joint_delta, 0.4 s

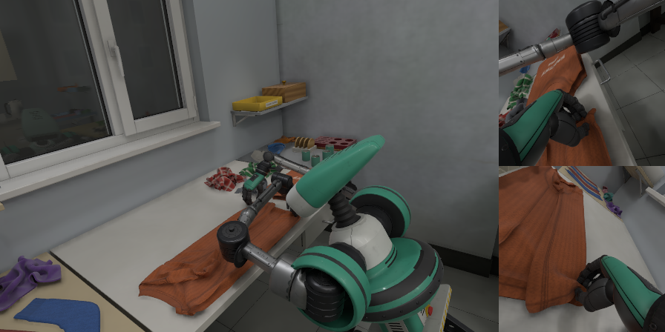R joints 108 44 -55 71 100 -87 -44, 686 -217 796, 0 0 -100, 34 94 0, 9, tips 15 38 122, 21 61 124, 4 63 124, -13 60 122, -28 62 109. L joints 123 2 -79 90 88 -65 10, 474 -225 796, 2 0 -100, -17 98 0, 11, tips 16 -37 122, 21 -62 124, 4 -64 123, -13 -61 122, -28 -63 109. Torso joints 23. Base. Camera -112 749 1442, 60 -72 -35, -78 -61 -9

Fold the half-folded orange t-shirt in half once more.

R498499498498498500498496t501505499i500497499m500498499r500499500l500499500 L498498498497501499498493t501492498i500505499m500501501r500501500l500500500 B500500500
